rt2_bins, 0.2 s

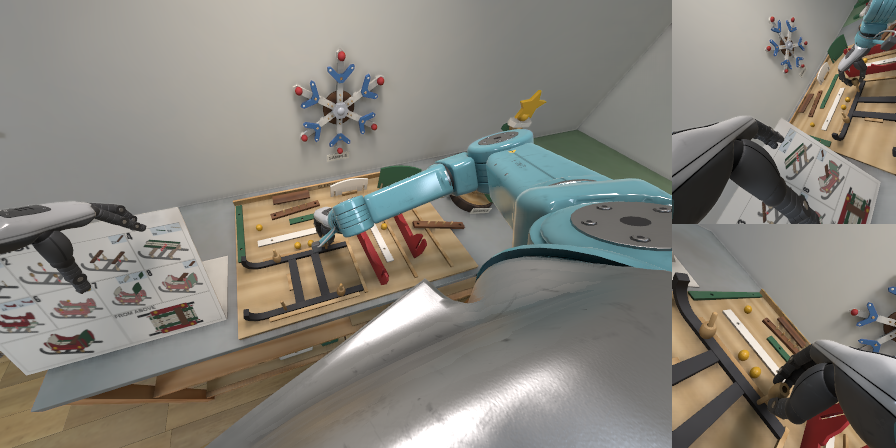R 425 -231 88, 1 1 -100, 99 -12 0, 18, tips 14 30 124, 24 62 125, 6 63 125. L 479 157 296, 0 -1 -100, -70 71 0, 96, tips 15 12 123, 21 -106 124, 4 -106 125. Base. Head -35 52. Camera 103 -43 623, 51 -35 -79, -57 -82 0

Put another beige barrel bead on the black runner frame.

0 129 128 124 128 128 128 248 128 128 128 128 128 128 128 128 128 128 128 128 128 128 128 0 128 128 128 128 128 128 128 128 128 128 128 128 128 128
